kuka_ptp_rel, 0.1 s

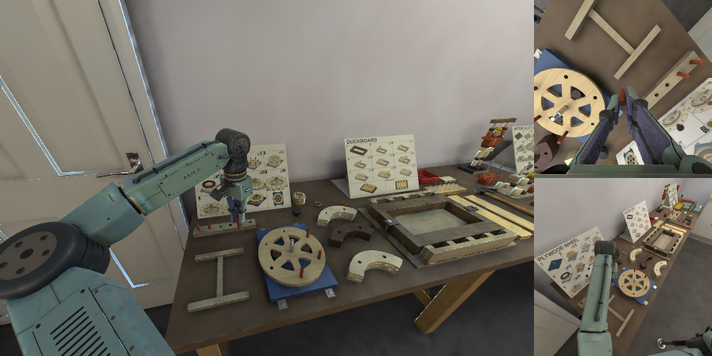R joints -51 105 73 103 -108 -102 -7, 694 -26 142, 1 1 -100, 76 65 1, 9. Torso joints 579. Base. Camera 245 -19 534, 85 -19 -49, -21 -98 0

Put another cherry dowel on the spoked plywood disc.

PTP_REL {A1 -0.02, A2 0.59, A3 -0.74, A4 3.42, A5 -1.49, A6 0.81, A7 -3.60}
GRIP(6.1)
